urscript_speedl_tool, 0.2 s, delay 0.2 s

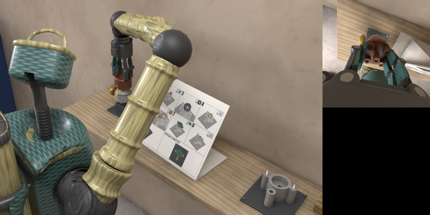R -142 773 1447, 0 100 1, 76 0 -65, 52. Camera 975, 2 55 84, 100 -3 0

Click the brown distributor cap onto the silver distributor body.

speedl(in_tool([-0.001, -0.003, 0.041, 0.00, 0.00, 0.00]), a=5)
rq_move(159)
